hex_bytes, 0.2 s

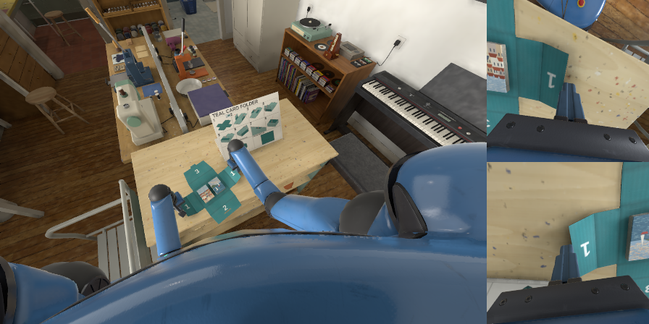R -34 832 430, 0 100 1, -77 1 -64, 0. L -324 832 207, 0 100 0, -77 0 -64, 0. Base. Camera 876, 0 87 50, 100 0 0

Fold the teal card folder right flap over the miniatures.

8068367AE800800800FFC7FB7C77A9800800800FFF800800800
